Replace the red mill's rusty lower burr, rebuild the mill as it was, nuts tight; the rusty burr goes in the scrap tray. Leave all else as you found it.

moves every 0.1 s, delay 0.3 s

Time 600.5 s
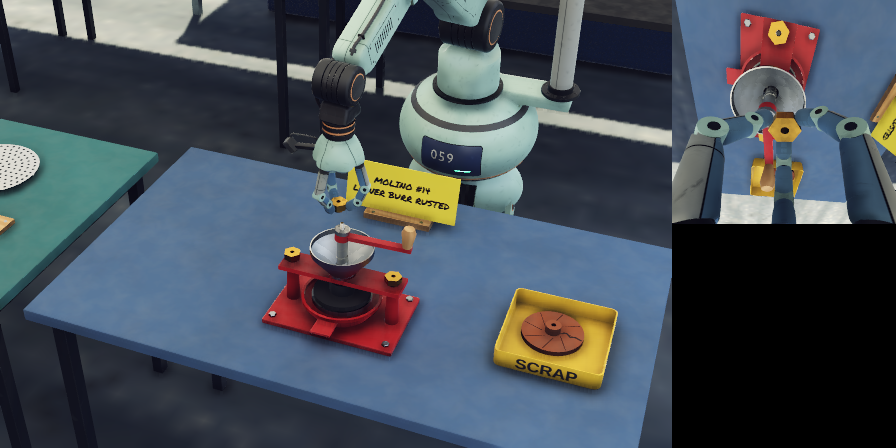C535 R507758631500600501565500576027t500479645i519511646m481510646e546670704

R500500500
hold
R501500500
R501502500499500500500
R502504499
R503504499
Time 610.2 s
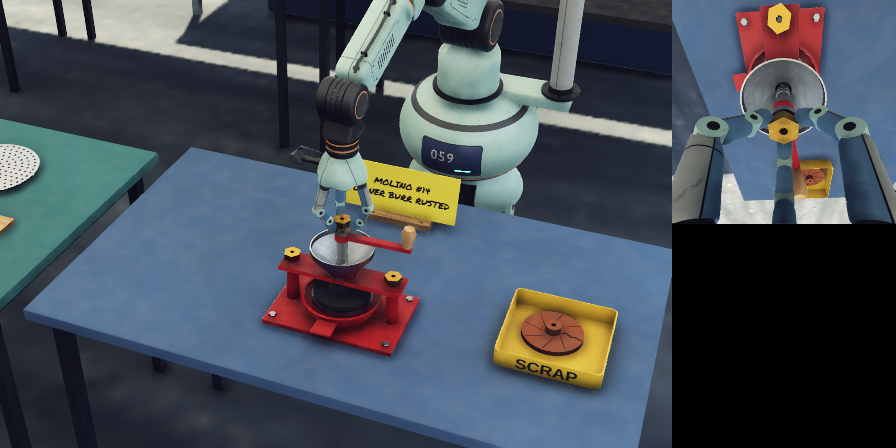C535 R509764627500600500587500550028t500478646i519510646m481512646e546674700

R499499500500554500500
R499499500500555501500m514489493
R499499500500554501500
R499499500500554500500
R499499500500554500500
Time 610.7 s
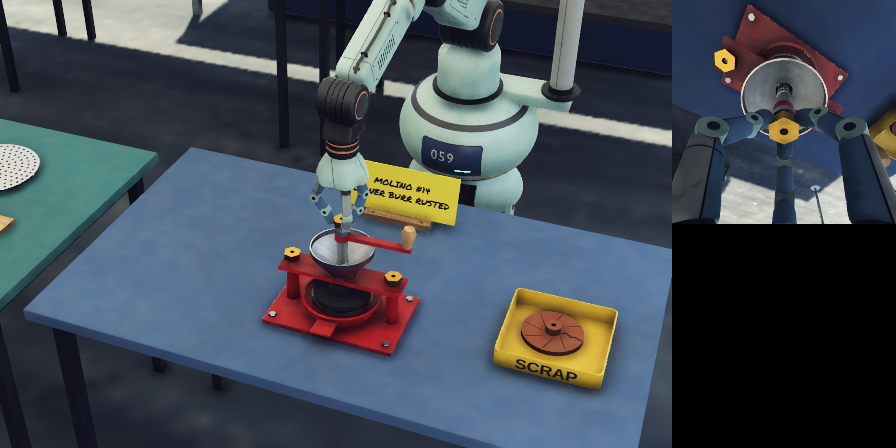C535 R508764627500600500589500454027t500478645i518510646m481512646e546674700

R499499500500554500500
R500499500500555501500
R500499501500554501500
R500499501500553500500
R500499500500554500500m513489492
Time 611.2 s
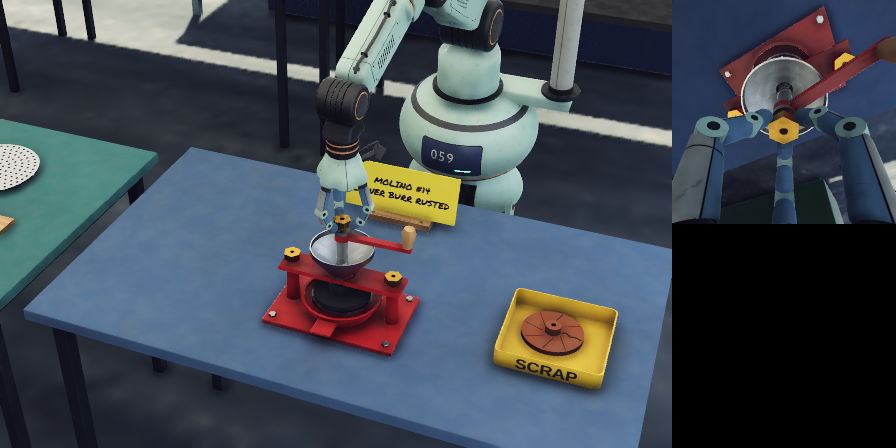C535 R508764627500600500509500400027t500478645i519510646m482512646e546674700

R500499500500554500500
R500499500500555501500
R500499500500555501500
R500499500500554500500
R500499500499554500500
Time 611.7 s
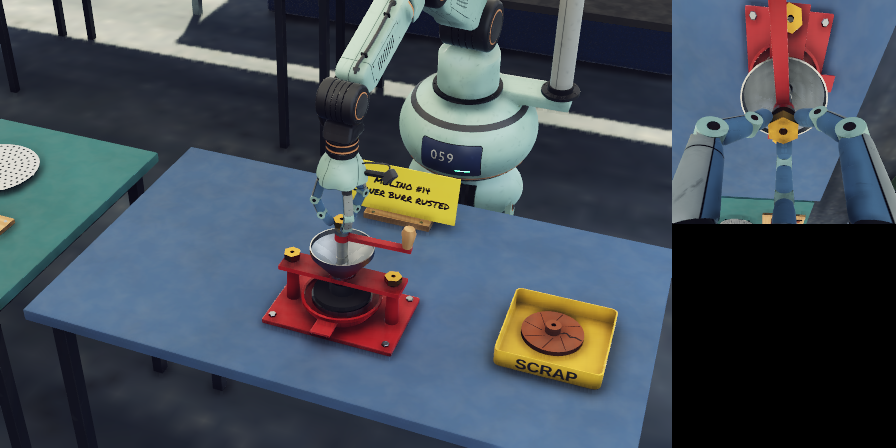C535 R508764627500600500420500440027t500478646i518510646m481511646e546674700

R500499500500554501500
R500499500500555501500
R500499500500555501500
R500499500500554500500
R500499500500554500500
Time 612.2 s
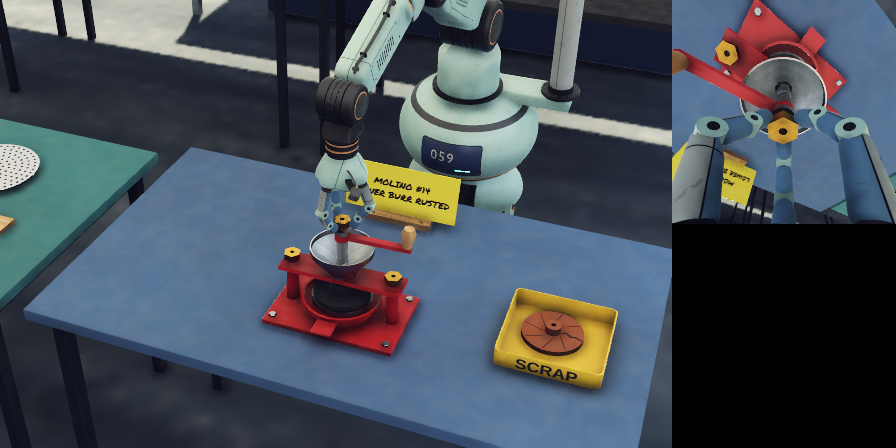C535 R508764627500600500407500536027t500478646i518510645m481511646e546674700

R500499500500554501500
R500499500500554501500
R500499499500550501500
R500499499500532500500
R500499499500512500500
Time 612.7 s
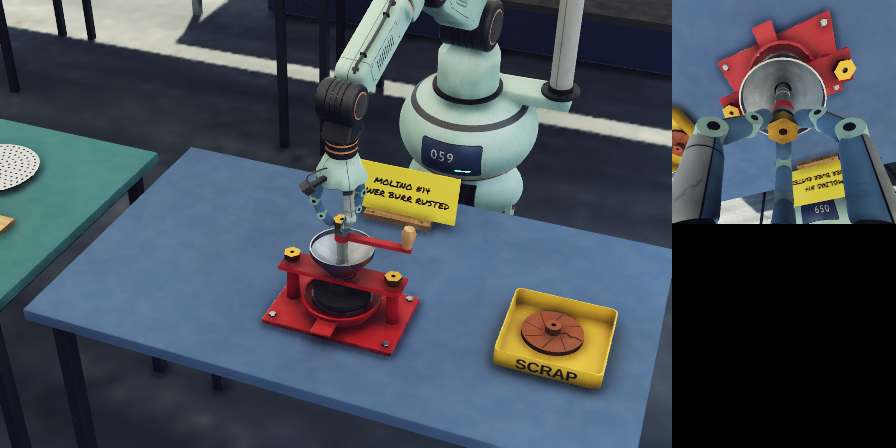C535 R508764627500600500481500598027t500478646i518510645m481511646e546674700

hold
Ri488492494m514489492
Rt500508497i491494496m510491495
R500499500500498500500t500503499i497498499m504497499
R500499500500494500500t500499500i501501500m499501500
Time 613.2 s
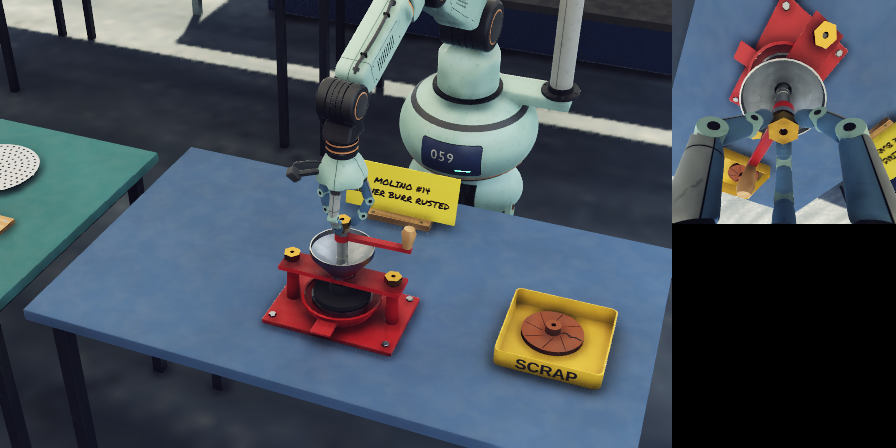C535 R508764627500600500530500595027t500478645i518511646m480511646e546674700

R500500499500485500500t500497500i502502500m497502500
R500500500500475500500t500495500i504502500m496503500
R500500500500462500500t500493501i506502500m495503500
R500500500500452500500t500495501i506502500
R500500500500447499500m498501500
R500500500500447499500
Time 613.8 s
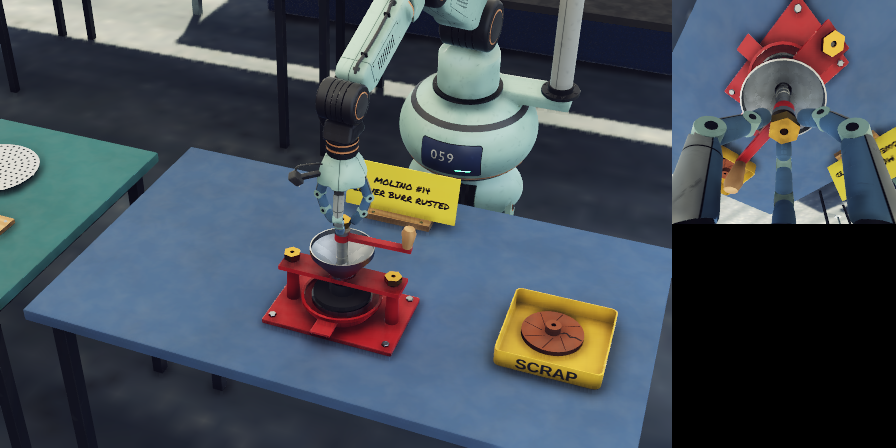C535 R508764627500600500508500600034t500475646i520513646m478513647e546674700

R500500500500446500500
R500500500500446500500
R500500500500446499500
R500500500500446499500
R500500500500446500500
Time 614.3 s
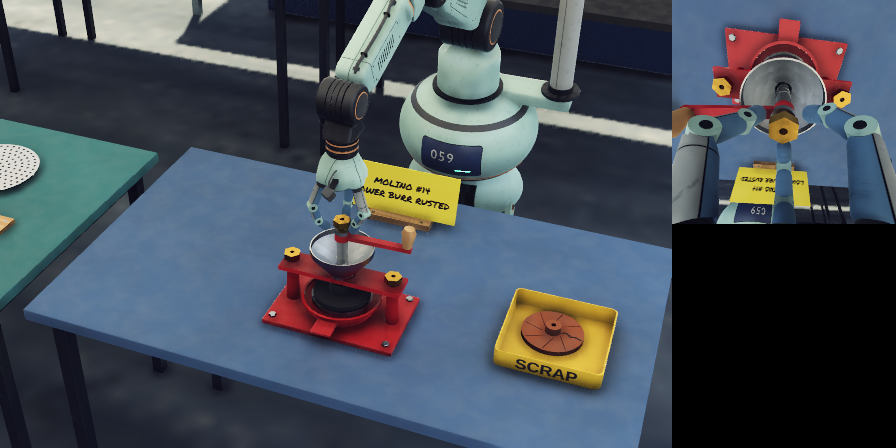C535 R508764627500600500423500564044t500471647i526515646m474515647e546674700

R500500500500446500500
R500500500500446500500
R500500500500447499500
R500500500500446499500
R499500500500447500500
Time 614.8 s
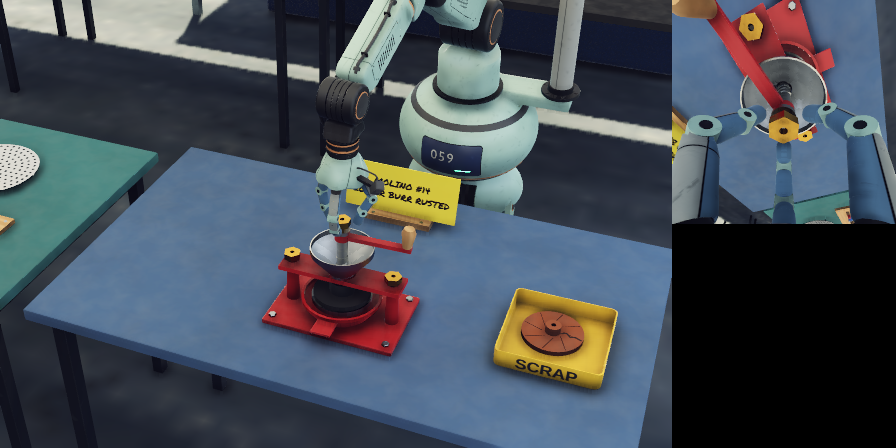C535 R508764627500600500405500468044t500471647i526515646m474515647e546674700

R500500500500446500500
R500500500500447500500
R500500500500446500500
R500500500501445500500
R500500500501446500500
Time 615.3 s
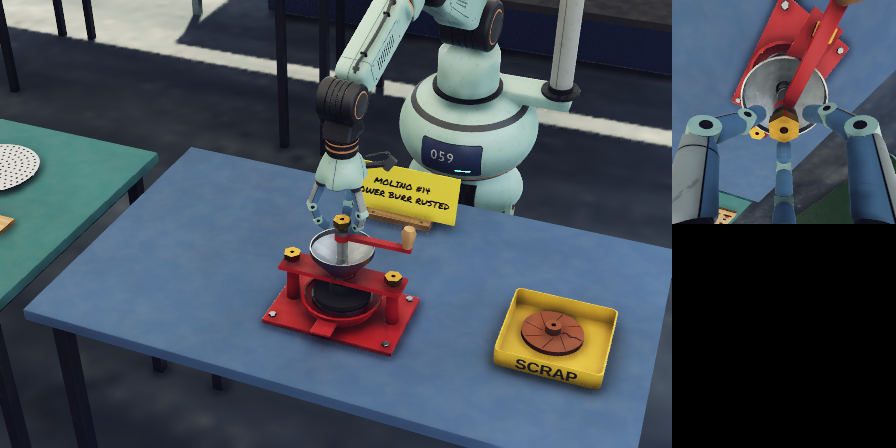C535 R508764627500600500476500403044t500471647i526515646m474515647e546674700

R500500500500446500500
R500500500500447499500
R500500500500446499500
R500500500500447500500
R500500500500447500500
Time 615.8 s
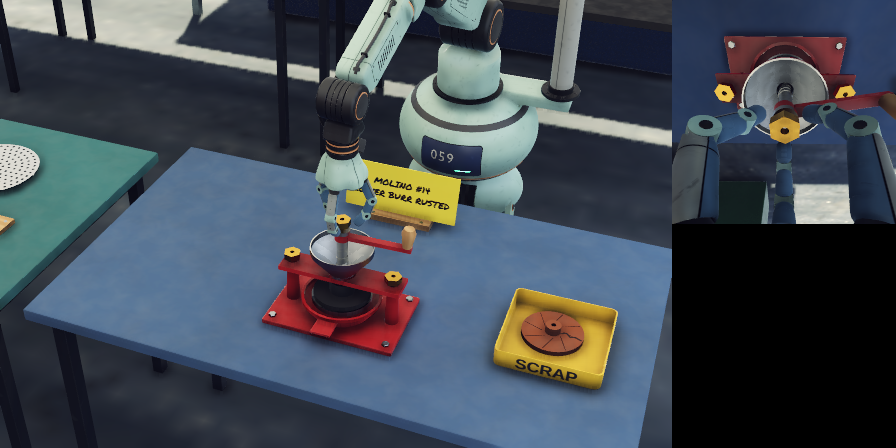C535 R508764627500600500570500429044t500471647i526515646m474515647e546674700

R500500500500446500500
R500500500500446500500
R500499500500445500500
R500500500500451499500
R500500500500469499500
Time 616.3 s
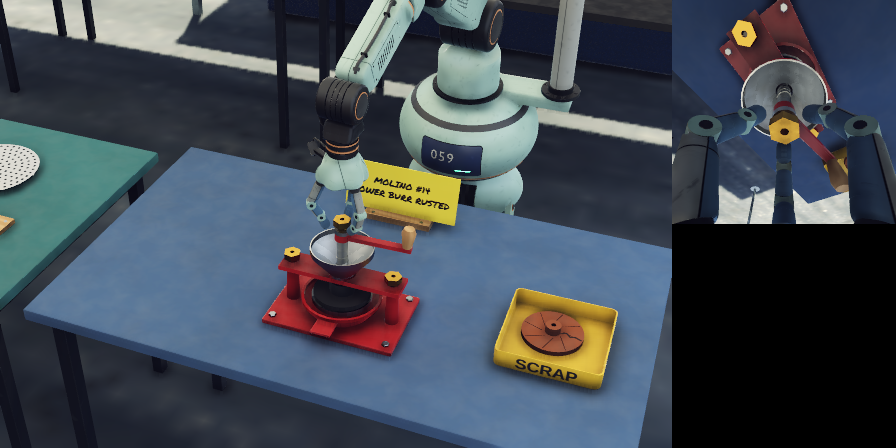C535 R508764627500600500598500521044t500471647i526515646m474515647e546674700

R500500500500488500500
hold
hold
R500500500500503500500t500506500i496497500m506497500
R500500500500506500500t500512500i490494500m511494500
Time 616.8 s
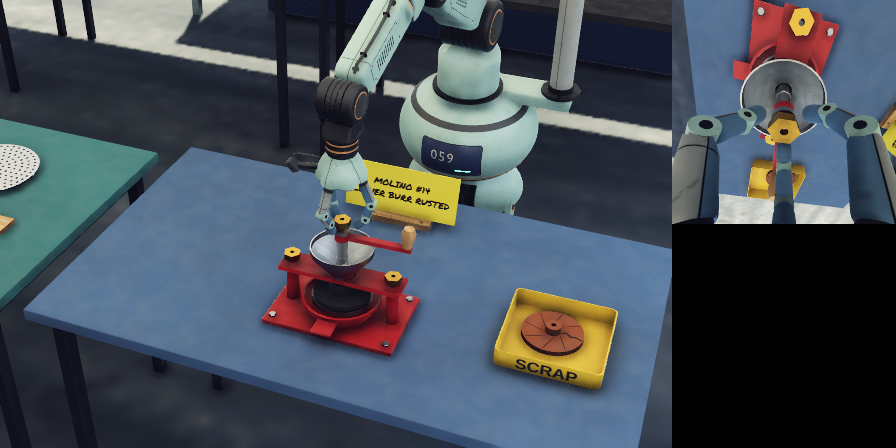C535 R508764627500600500562500579044t500471647i526515646m474515647e546674700

R500500500500514500500
R500500500500525500500t500505500i492495500m505497500
R500501500500538500500i499500500m503497499
R500501500500548500500t500507496i492497496m509493495
R500501500500553501500t500512494i486494493m515490492
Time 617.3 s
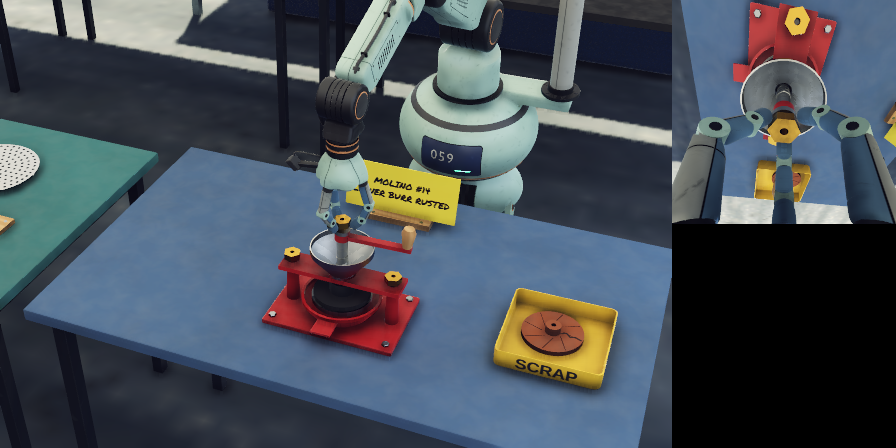C535 R508764627500600500569500572029t500478647i520511647m481512648e546674700

R500501500500555501500t500515493i482492491m518488490
R500500500500555500500m517488490
R500500500500554500500
R500500500500554500500
R500500500500555501500
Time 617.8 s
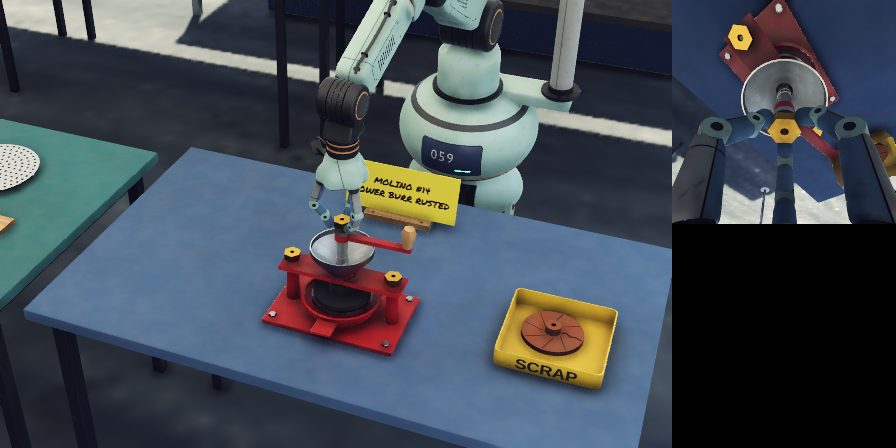C535 R508764627500600500600500493027t500479647i520510646m482512647e546674700

R500500500500554501500
R500500499500553500500
R500500499500553500500
R499500500500554500500
R499500500500554500500i482494492m516487491
